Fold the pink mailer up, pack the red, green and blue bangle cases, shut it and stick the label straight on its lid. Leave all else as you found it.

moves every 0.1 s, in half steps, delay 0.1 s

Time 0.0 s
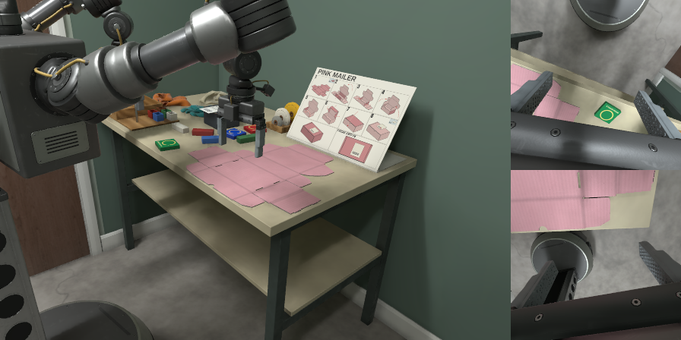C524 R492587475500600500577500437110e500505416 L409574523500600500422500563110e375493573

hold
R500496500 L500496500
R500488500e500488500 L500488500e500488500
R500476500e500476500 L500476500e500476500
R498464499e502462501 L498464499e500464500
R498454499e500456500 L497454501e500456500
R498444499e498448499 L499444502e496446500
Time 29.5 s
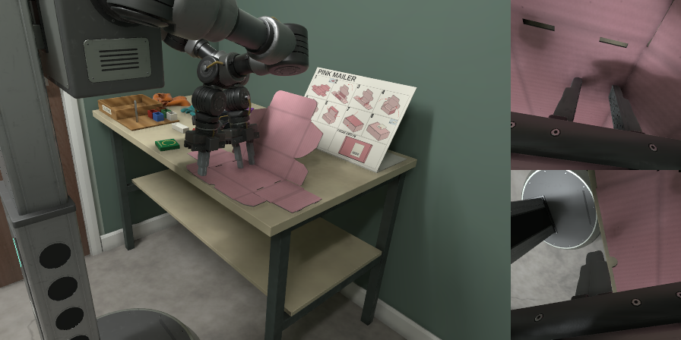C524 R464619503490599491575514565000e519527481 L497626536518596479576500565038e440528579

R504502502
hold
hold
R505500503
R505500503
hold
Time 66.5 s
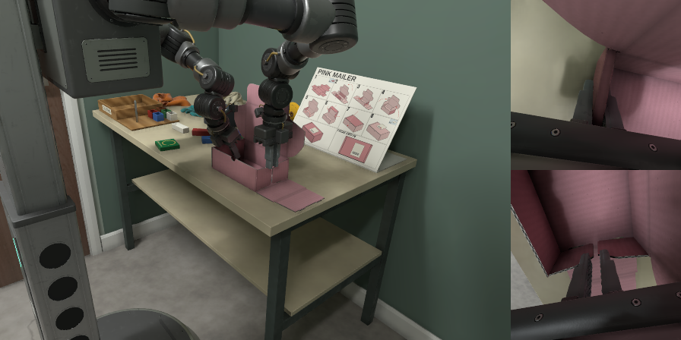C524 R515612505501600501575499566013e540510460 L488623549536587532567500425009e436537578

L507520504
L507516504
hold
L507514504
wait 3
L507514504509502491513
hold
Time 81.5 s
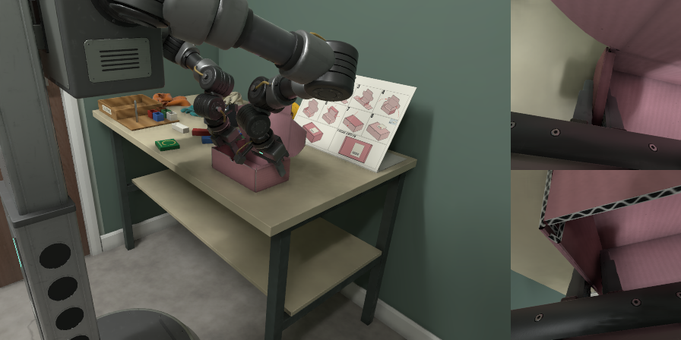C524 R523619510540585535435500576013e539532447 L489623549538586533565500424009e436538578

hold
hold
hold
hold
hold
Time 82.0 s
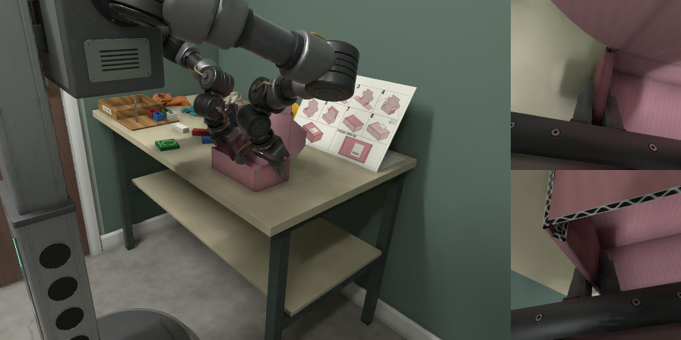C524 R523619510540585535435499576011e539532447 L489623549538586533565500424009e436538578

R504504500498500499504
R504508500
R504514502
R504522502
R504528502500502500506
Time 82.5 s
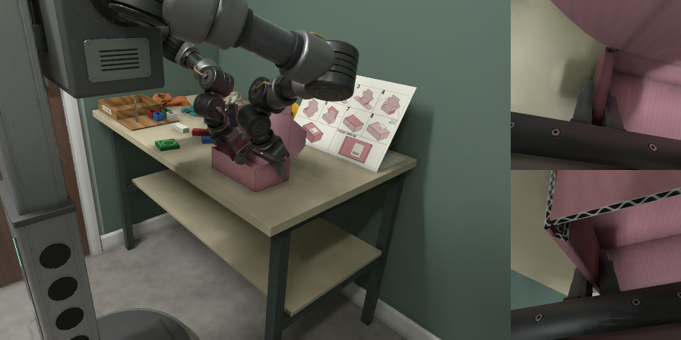C524 R523620510540585535435500576010e539532447 L489623549538586533565500424009e436537578

R504534502
R504534502
R504536502
hold
R505528503
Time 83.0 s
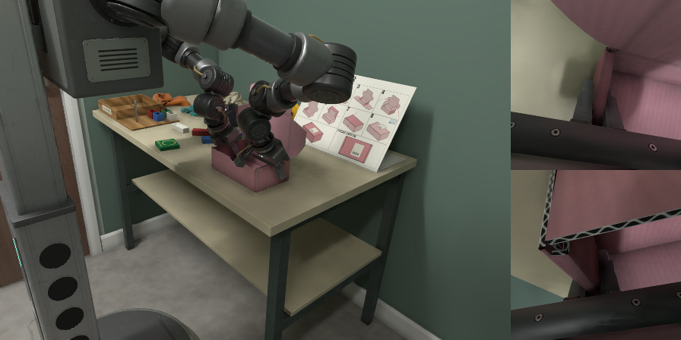C524 R523622509539586533436500577010e538533447 L489623549538586533565500424009e436537578

hold
hold
hold
R504510505 L504506505505500496500
R504496505505498496521 L504498505505502496521
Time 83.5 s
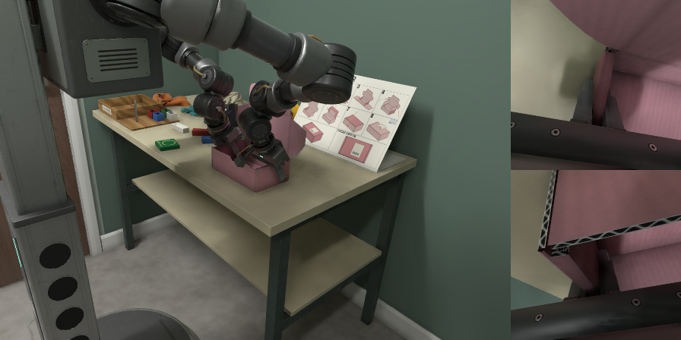C524 R523623509539586532436500577010e538534447 L489623549538586533566500424009e436537578

R504490505 L504494505
R504484505 L505486503
R501458503 L502460501e515474501
R500428500 L500430500e534440500
R500410500 L502410501e547408501
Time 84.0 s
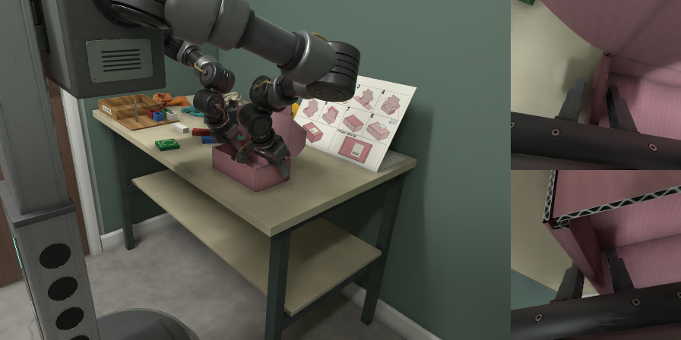C524 R523617510540585534435500576031e539532447 L489617550540585534565500424030e437536578

R500416500e510436533 L500414500e548400496
R502444501e504448530 L500442500e532428495
R500476500e499474518
hold
hold
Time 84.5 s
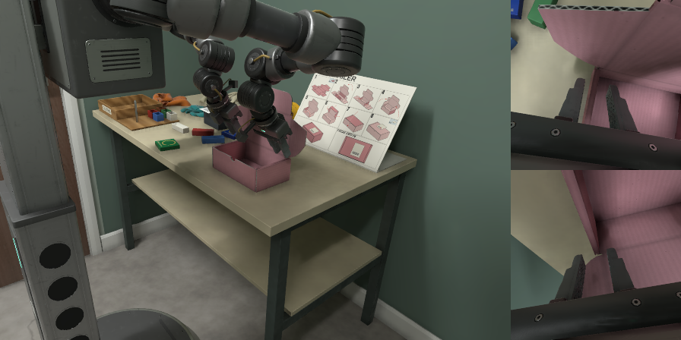C524 R523603510540585535435500576031e541521451 L489603550540585535565500424030e445519578

hold
hold
hold
R496500498 L498500499
hold
hold
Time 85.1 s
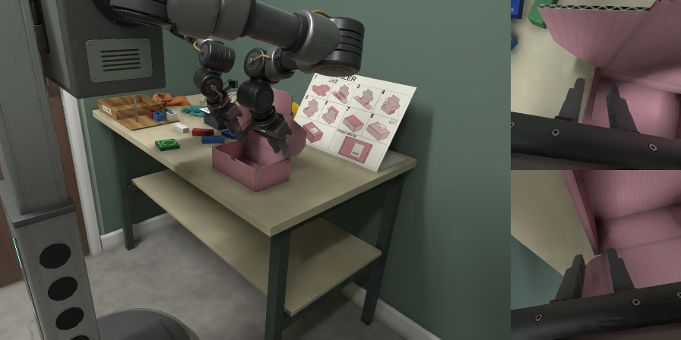C524 R523603510540585535435500576031e541521452 L489603550540585535565500424030e445519578

hold
R494500490501522519525e505476503 L453494511496502503540e496460516
R489500478499542538500e513470489 L410488531494504506540e473444545
R485498473500556550500e519476469 L408486573495504509540
R481498472502556551500e520492452 L445490604494504511540
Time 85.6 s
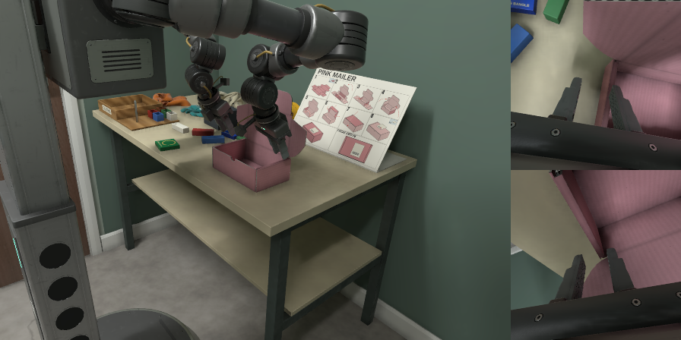C524 R522603507532591528450490586037e542517451 L479602553539586532563500423046e444513581

R482496474502556551500e520500443 L485492631493504508532
R484496475502554551500e519506437 L507496636493504508500
R484496475501554553500e516510433 L515496636494504506500
R484496475502556551500e513514430 L518494633494506506500
R484494475502556551500 L516492632494506506500
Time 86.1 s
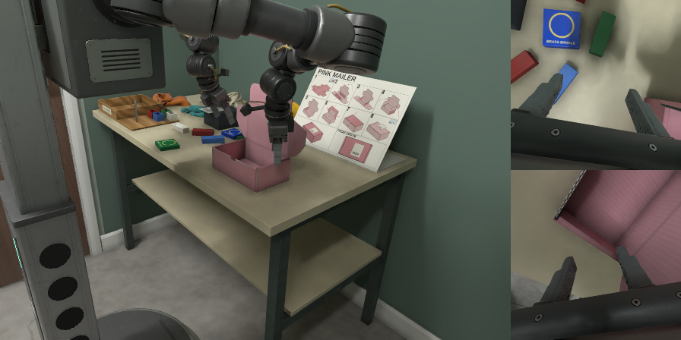C524 R517602501502598522502478598056e547517438 L477601584534590527561501421085e417507602

R483494477502556551500 L518494633494506506500
R484492480503554552500 L517496635494504506500
R484492480503554552500 L517496635495504504500
R486490481502554551500 L516494632497504505500
R487490482501552548500 L514494624497504505500
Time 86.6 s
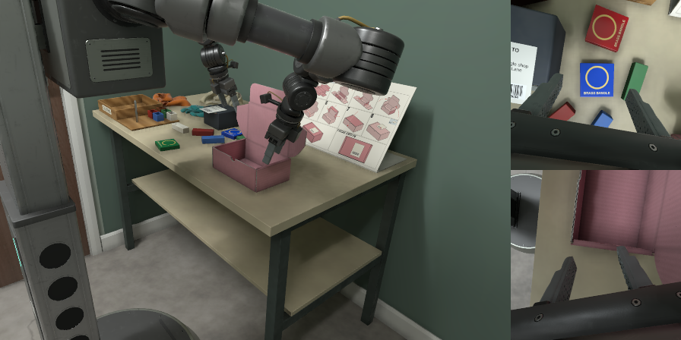C524 R513600496472591530554489584056e548522419 L481600617530593521558500418085e407504607

R492494489501534532500 L510496581
R497498494501514514500 L503498536499502502500
hold
hold
hold
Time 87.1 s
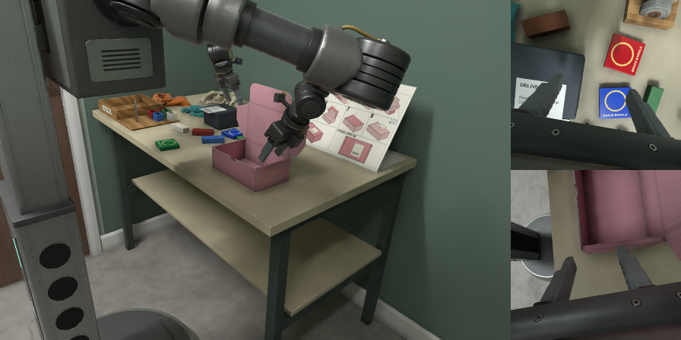C524 R512599494462585537570501571056e547526409 L483599631528594519556500417085e410504606

B504500495
B513500482
B523499469
L510504499 B526499465
R509506500 B518500478
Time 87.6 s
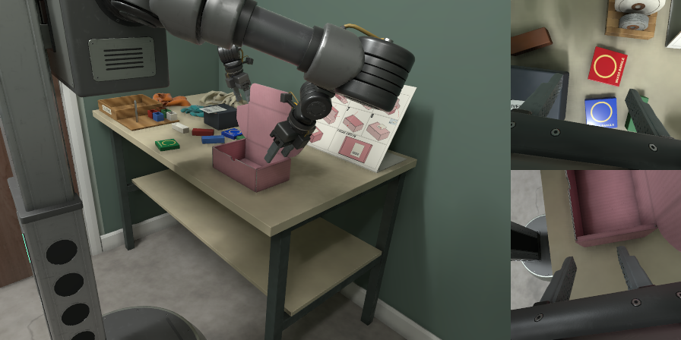C524 R518599491465585539574500567056e548526405 L498598629530594517551500414085e421504608

L498502499
R489494499 L484494500
hold
hold
hold
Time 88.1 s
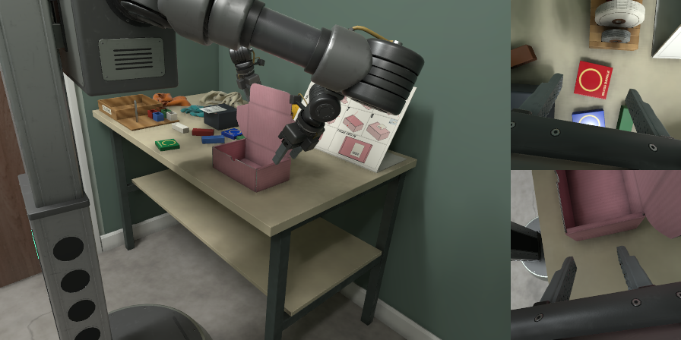C524 R521599490466585540576500565056e550526402 L504598629530594517549500413085e430504610

hold
hold
hold
hold
hold
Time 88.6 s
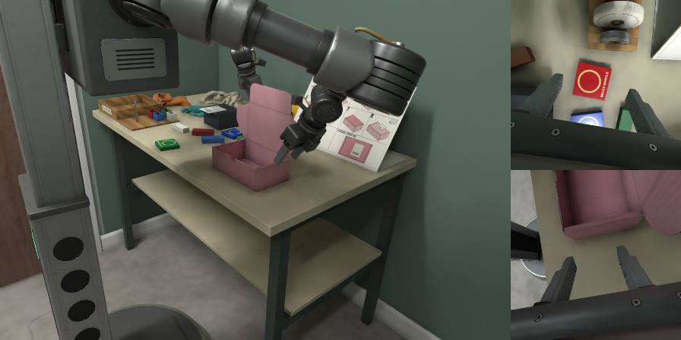C524 R523599490465585540576500565056e550526402 L505599629530594517549500413085e431504610

L503506499
L503532499
L499560497
L496576498500498500500
L496576498
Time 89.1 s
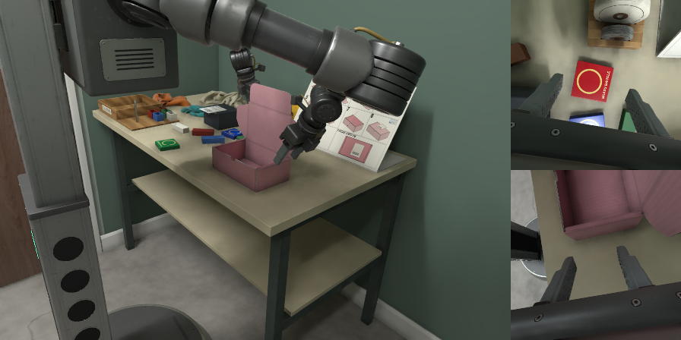C524 R523599490465585540576500565056e550526402 L505606629529594517549500413085e431508609

L500550500
L500522500
hold
hold
hold
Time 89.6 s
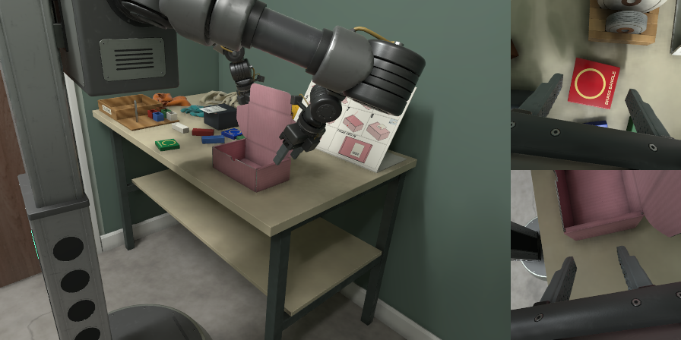C524 R523599490465585540576500565056e550526402 L505615629529594517549500413085e433515607

hold
hold
L502500501
L502498501
hold
hold
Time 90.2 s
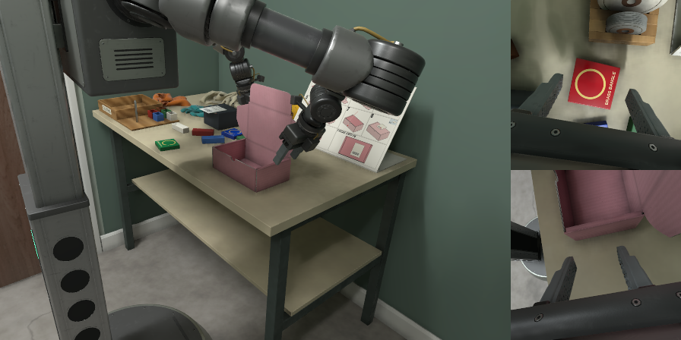C524 R523599490465585540576500565056e550526402 L505615629529594517550500413085e434515606

L500528500
L500554500
L498562499500502500500
L499544502501502498492
L498526499
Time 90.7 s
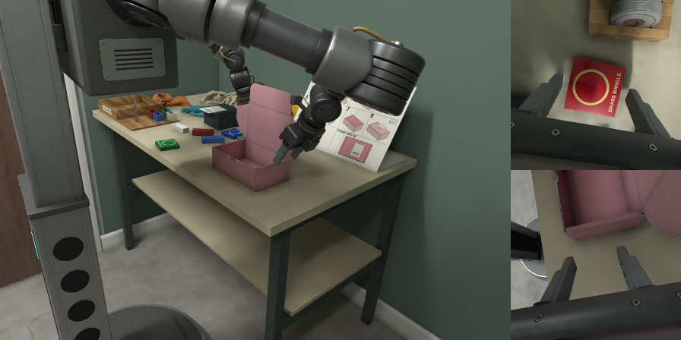C524 R523599490465585540576500565056e550526402 L505623629530594517549500413085e435521604

L498510499500500500500
hold
L500498500500500500491
hold
hold
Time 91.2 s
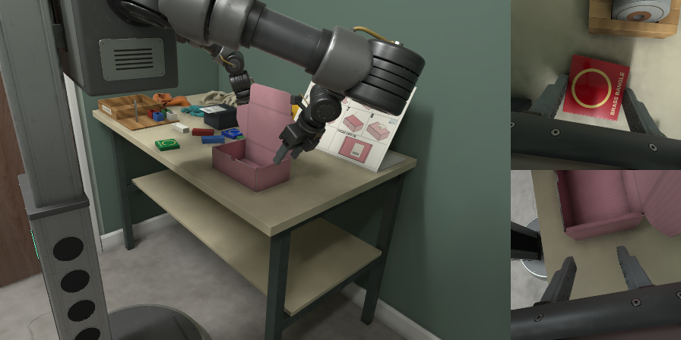C524 R523599490465585540576500565056e550526402 L505625629530594517549500413072e436523603

hold
L498450499500500500495
L497402494
L488376475500498500500
L470394447e456420538
L455430416499496502500e457446529
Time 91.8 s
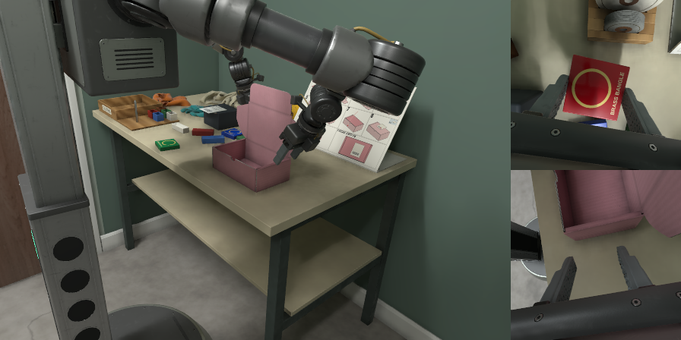C524 R523599490465585540576500565056e550526402 L504611627530594517549500413071e431513608

L445464397499494502500e461466522
L440492385500494500500
L436500383500494500500
L437500381
L436500380499494502500
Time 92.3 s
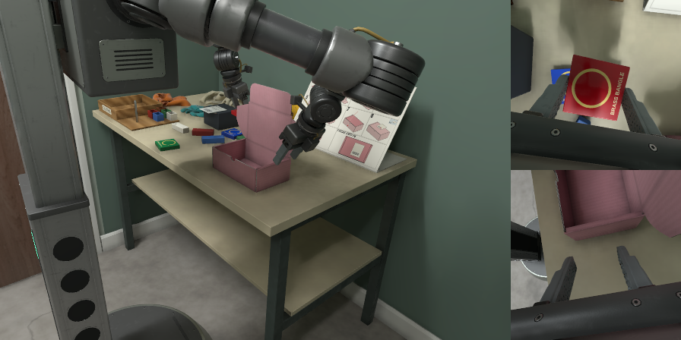C524 R523599490465585540576500565056e550526402 L491602604529594519553500415071e423505613

L436500380499494502500e530508487
L437502381499494502500e549510477
L440502380499496502500e568514464
L445502381500494500500e592516448
L466502374500494500500e637496413
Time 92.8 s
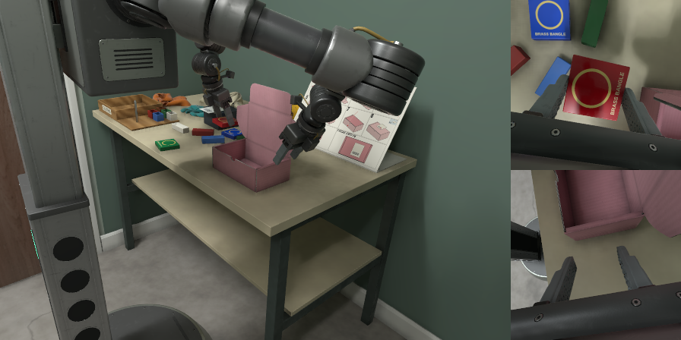C524 R523599490465585540576500565056e550526402 L476602575528594519557500418071e430508610

L493502371500494500500e668474377
L535500382501494503500e657466360
L562502390501494503500e623478367
L582502401500494500500e590486378
L587502404498494499500e574478381
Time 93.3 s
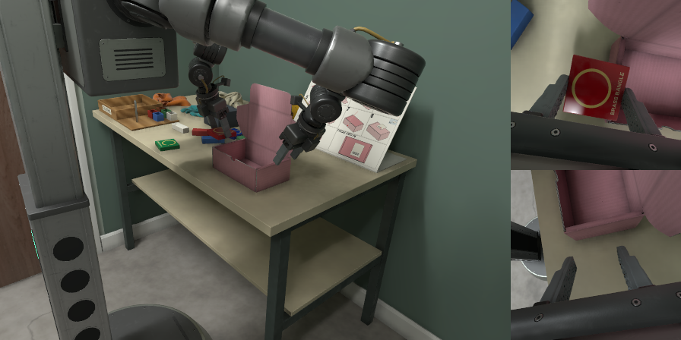C524 R523599490465585540576500565056e550526403 L478602546527594521561501421071e464504583

L589502408498494499500e561482390
L586502410500494500500
L559500439
hold
L501500498
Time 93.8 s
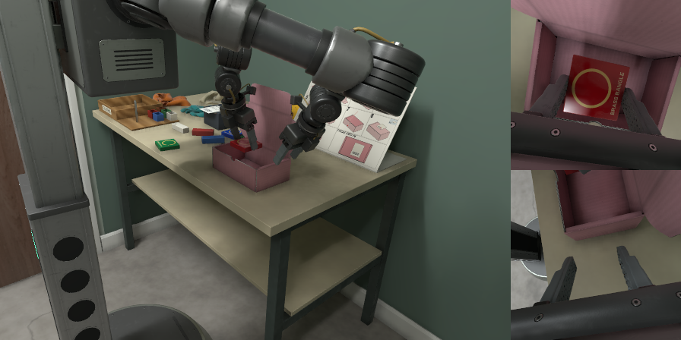C524 R523599490465585540576500565056e550526403 L497603525525594523565501424071e477502558

hold
hold
hold
L504532497
L504564497500498500500
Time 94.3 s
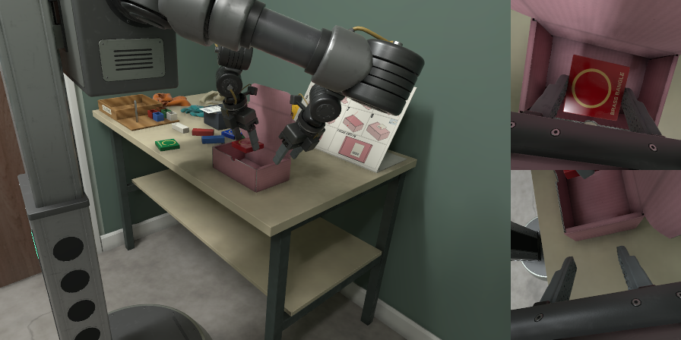C524 R522599490465585540576500565056e550526402 L498603524526594522564500424071e477502558

L502588501
L500586500e482588504
L500572500e479578509
L498552499e479564509
L500528500
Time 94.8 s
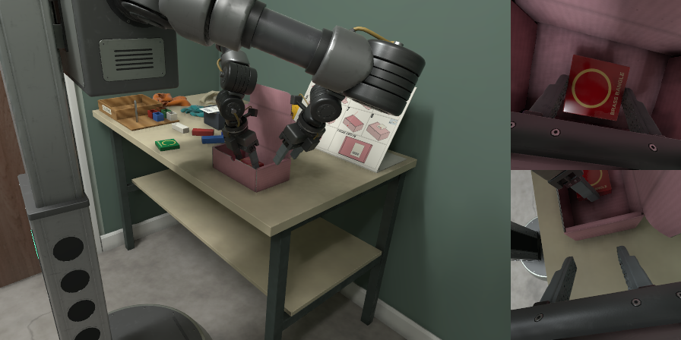C524 R523599490465585540576500565056e550526402 L498621524525594523565501424071e475519557

L498510499500500500513
hold
hold
L500500500
hold
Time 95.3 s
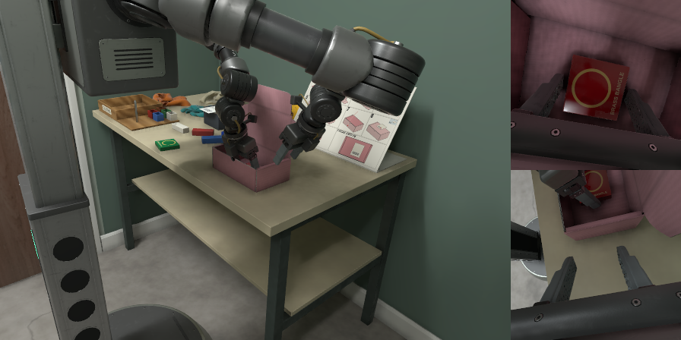C524 R523599490465585540576500565056e550526402 L498625524525594523565501424084e473524558

hold
L500448500
L496398503498498499500e514424517
L477376517494488499500e513386530
L449396536489476499500e501384539
L417438560484462500500e480412562
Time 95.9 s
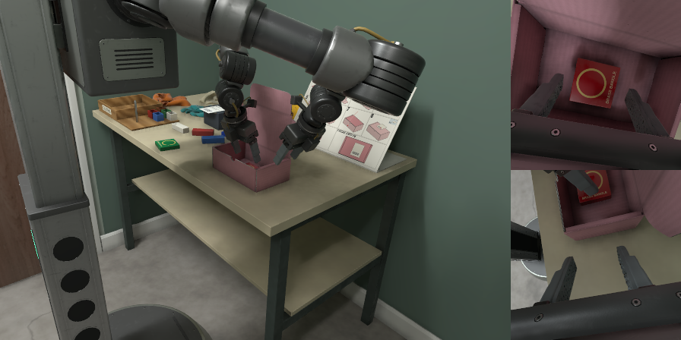C524 R523599490465585540576500565056e550526403 L497610525526594521567499426084e475511561

L397472576481450501500
L383494584477444504500
L381496583477442504500
L382498581479442505500
L386498579482442504500
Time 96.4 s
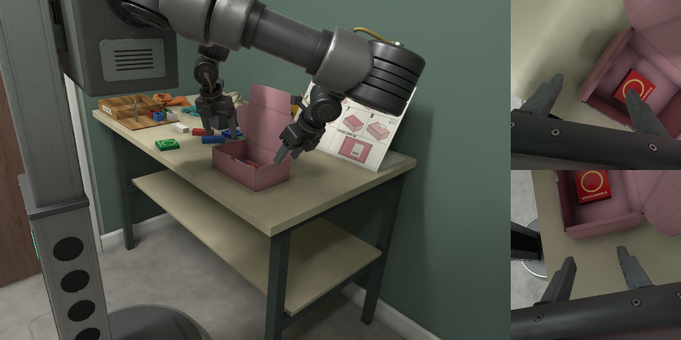C524 R523599490465585540576500565056e550526402 L473601542518597515590490458084e464501583

L384496578483442507500
L387496577484442507500
L385496581484442507500e327506599
L389500578486444508500e310516585
L387508577486444508500e297512567
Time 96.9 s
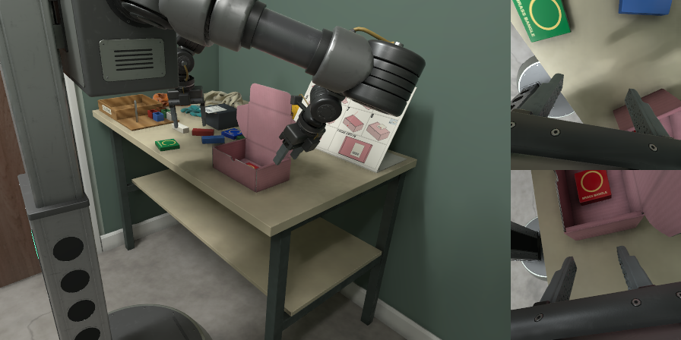C524 R523599490465585540576500565056e550526402 L446601561508599507599491507084e431502610

L395524570488446509500e314514539
L424562552492458507500e362540515
L452592533497474505500
L478576515
L494534506
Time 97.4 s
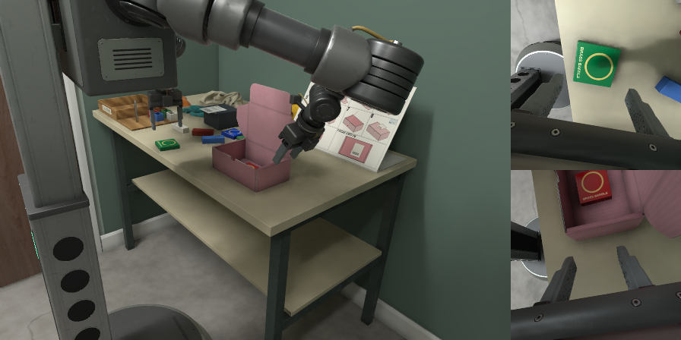C524 R522599490465585540576500565056e550526402 L424611576501600500589500545084e393510619

L502504501500500500500
hold
hold
hold
L502528501
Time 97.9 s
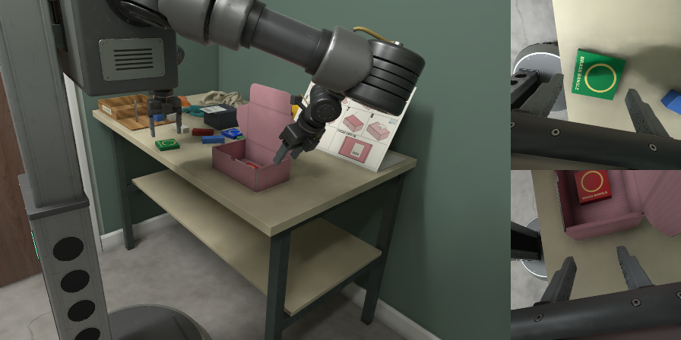C524 R522599490465585540576500565056e550526402 L423615577500600500589500546084e392513619

L502554501500498500500
L502560501
L502544501501498498494
L502524501
hold
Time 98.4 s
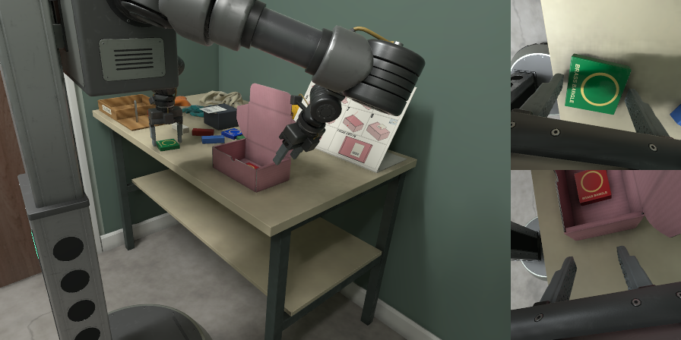C524 R523599490465585540576500565056e550526402 L424625577500600500588500547083e393519617

L501500498
L499498497500500500490
hold
L500500500
hold
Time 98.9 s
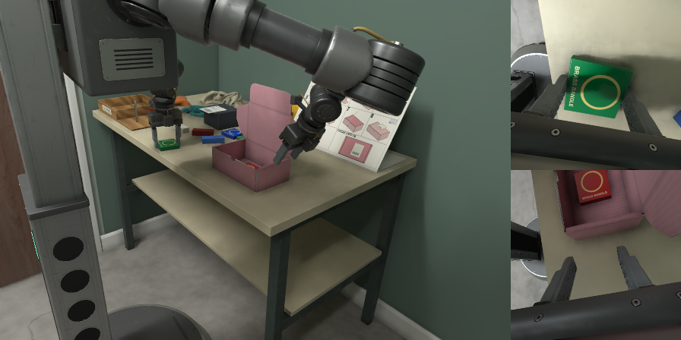C524 R523599490465585540576500565056e550526402 L424626577500600500588500547071e393520617

L500500500498500499495
hold
hold
hold
L500452500
L503404499e498438512
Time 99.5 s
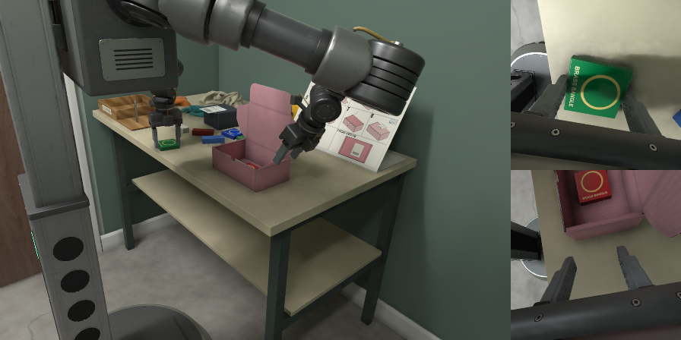C524 R523599490465585540576500565056e550526402 L424626577501600500588500547071e392520617

L516376491e520420513
L531384476501498503500
L561418456501494503500
L587452441501492503500
L603482429499492502500
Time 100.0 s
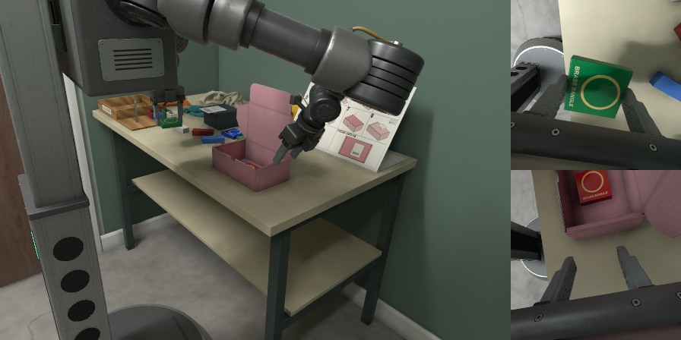C524 R522599490465585540576500565056e550526402 L429603573501600500587499548071e400505619

L607496426500492500500
L606502423500492500500e646502438
L603502424500492500500e632502431
L605502425501490498500e617502427
L606502423499490497500e603504424
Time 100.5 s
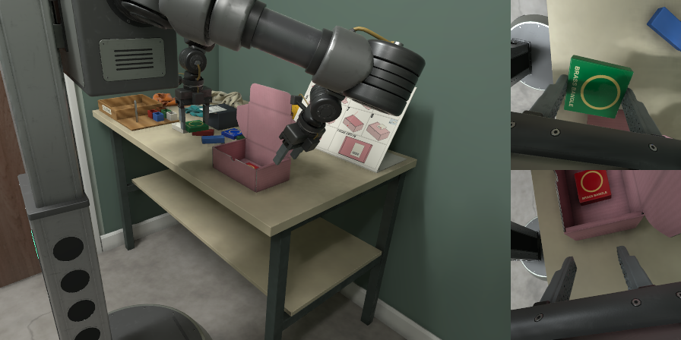C524 R523599490465585540576500565056e550526402 L455601555499600500584500554071e437505606

L605502425498492499500e593502421
L605502425500492500500
L605502425500490500500
L605502425501490498500
L601510428501492498500
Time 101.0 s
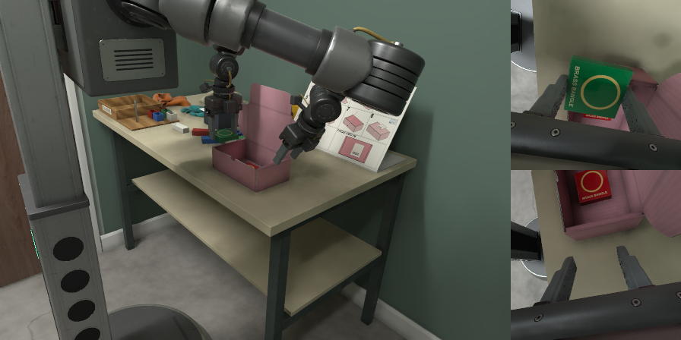C524 R523599490465585540576500565056e550526403 L480602537499600500579500561071e460506587

L590514435499494497500
L557512458498496499500
L525504484
hold
hold
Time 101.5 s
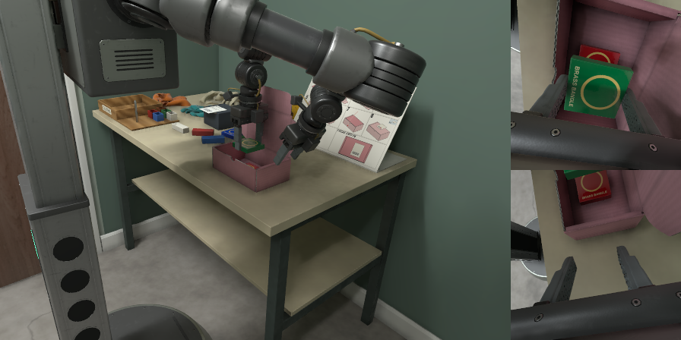C524 R523599490465585540576500565056e550526402 L498604524499600500576500565071e471509571

hold
L500500500
L500506500
L499528502e502514492
L499554502e499534490
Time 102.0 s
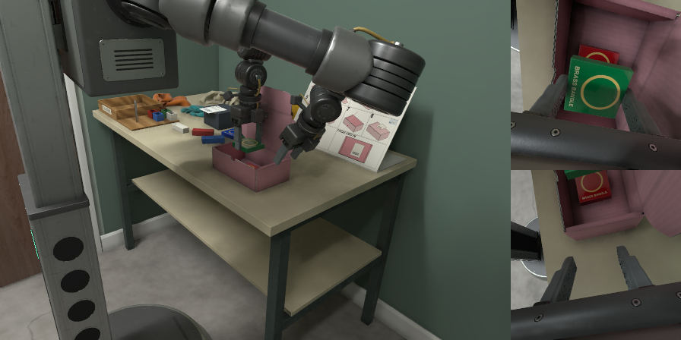C524 R523599490465585540576500565056e550526402 L498604524500600500576500565071e470509571

L499572502e499546486
L499576502
L500560500501500498500
L498542499
L498520499
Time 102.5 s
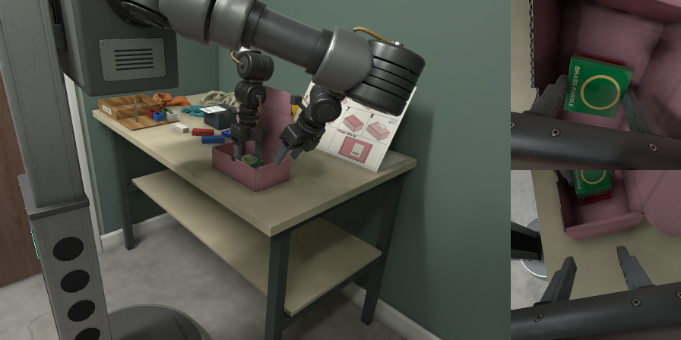C524 R523599490465585540576500565056e550526402 L498619525500600500576500565071e470519568

L497508501500500500513
L500500500
hold
hold
hold
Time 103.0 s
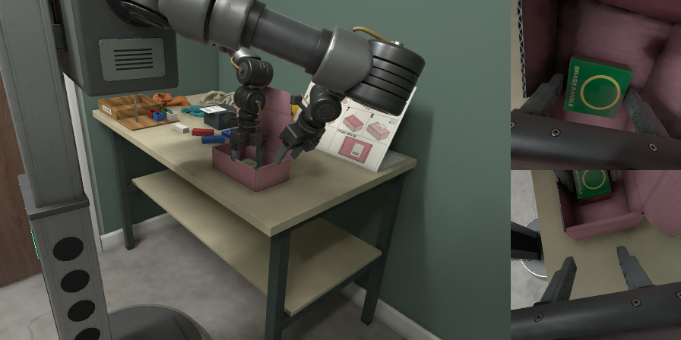C524 R523599490465585540576500565056e550526402 L498622524500600500576500565084e470521568

hold
L499450502
L494404506
L477390526500498500500
L450414550e469434570
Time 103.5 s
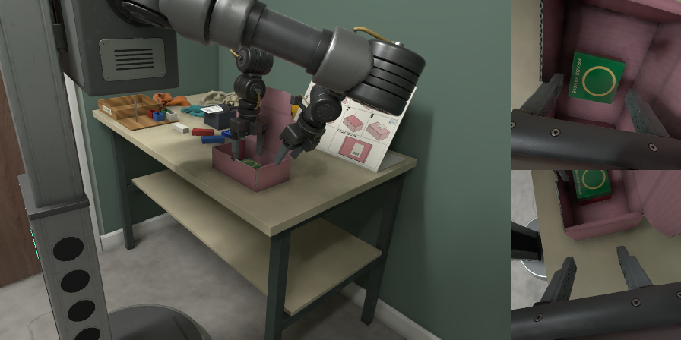C524 R523599490465585540576500565056e550526402 L498614525500600500576500565084e470515570

L427450574500496500500e448456586
L415478588500496500500e434474591
L406498597499494502500
L413500596
L424500605501496503500
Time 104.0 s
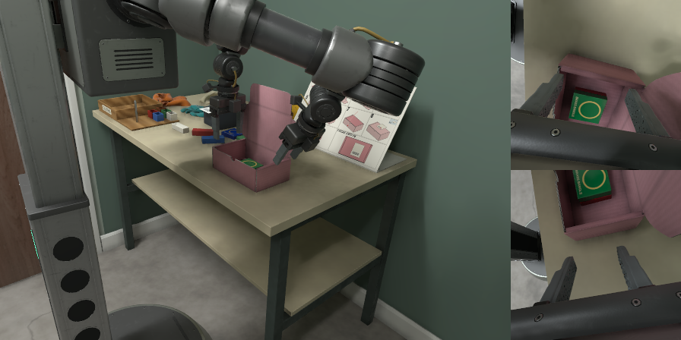C524 R523599490465585540576500565056e550526402 L479602544501600500574500567084e457506590

L444498611502496501500
L474498618500494500500e411478563
L502500625500494500500e427480546
L525500625e443482533
L534498626500496500500e458488523
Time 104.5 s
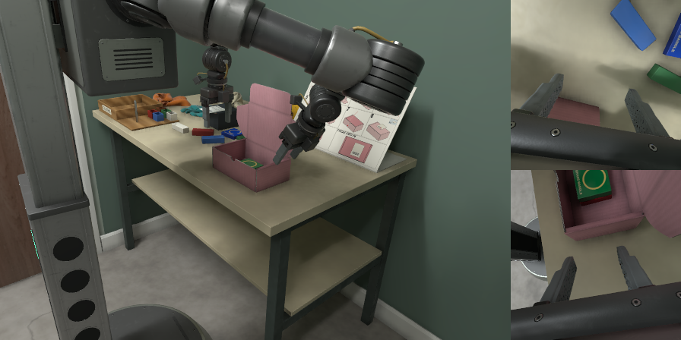C524 R522599490465585540576500565056e550526402 L471602572500600500571500570084e435502608

L537498623500496500500e474488513
L536500625502494501500e490494506
L538508621e504498497
L537522616501496498500
L528556591501496498500
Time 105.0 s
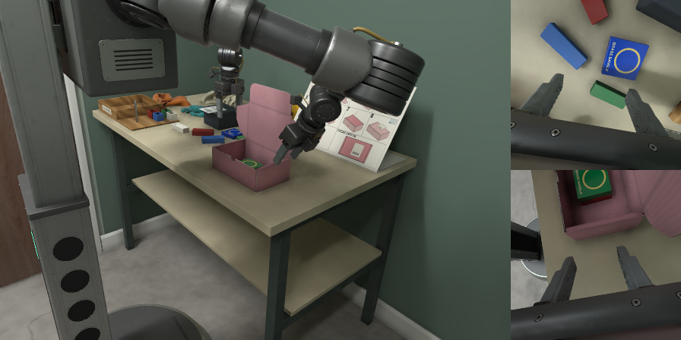C524 R522599490465585540576500565056e550526402 L479602599499600500569501572084e429500611

L517584560
L506570526
L503534506
hold
hold
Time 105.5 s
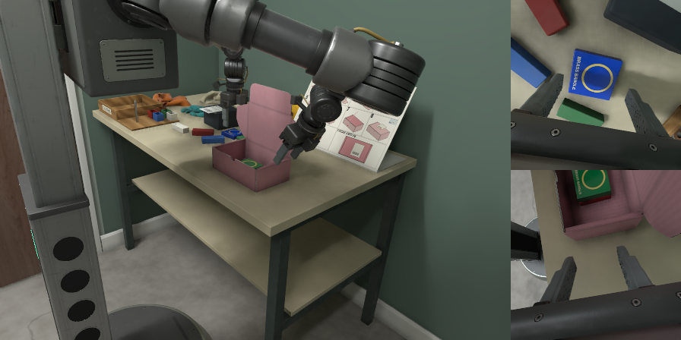C524 R523599490465585540576500565056e550526402 L483615613500600500568500574084e434509608

hold
L500500500
L500506500
L499528497
L498554495
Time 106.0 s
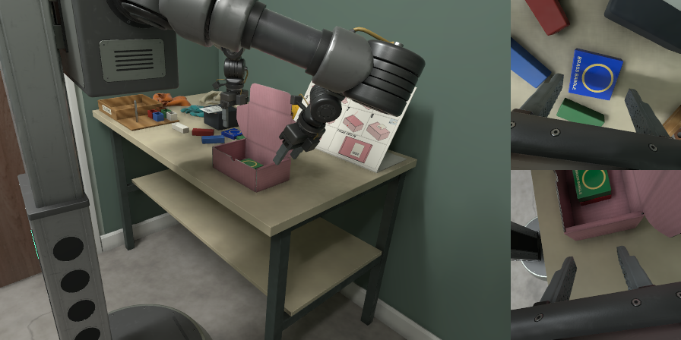C524 R523599490465585540576500565056e550526402 L483616613500600500568500574084e434510608

L497560496
L500546500500500500494
L500524500
L501510498
hold
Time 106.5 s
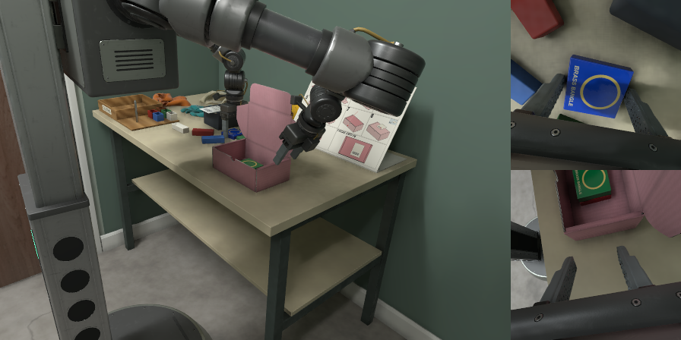C524 R523599490465585540576500565056e550526402 L483626613500600500568500574078e436518605

L500500500500500500490
hold
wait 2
L498500499500500500495
hold
hold
